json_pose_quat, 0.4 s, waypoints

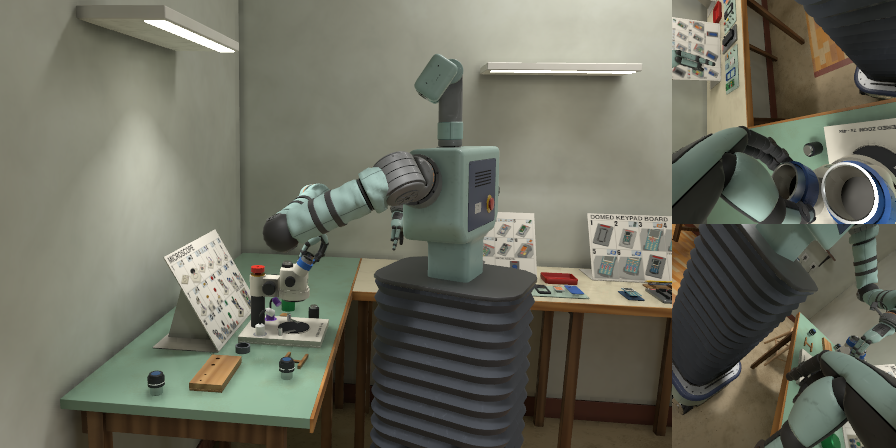R 304 -357 221, 0 0 -100, -17 99 0, 59, tips 12 -10 103, 12 88 104, 5 37 62. L 421 25 233, 45 23 -86, 21 91 36, 37, tips 13 -10 105, 20 -60 106, 5 -60 105. Base. Camera -496 1409 631, 50 -85 -17, -86 -51 2
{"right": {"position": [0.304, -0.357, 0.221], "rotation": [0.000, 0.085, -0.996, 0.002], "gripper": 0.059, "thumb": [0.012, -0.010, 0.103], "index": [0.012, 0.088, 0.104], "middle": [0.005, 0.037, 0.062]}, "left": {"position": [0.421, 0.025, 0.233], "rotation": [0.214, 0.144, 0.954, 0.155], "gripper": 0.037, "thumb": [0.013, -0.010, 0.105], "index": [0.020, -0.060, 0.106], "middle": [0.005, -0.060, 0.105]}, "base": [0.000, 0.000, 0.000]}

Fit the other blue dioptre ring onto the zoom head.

{"right": {"position": [0.305, -0.357, 0.221], "middle": [0.005, 0.038, 0.063]}, "left": {"position": [0.422, 0.025, 0.232], "gripper": 0.053, "thumb": [0.013, -0.002, 0.105], "index": [0.020, -0.072, 0.105], "middle": [0.005, -0.071, 0.105]}}
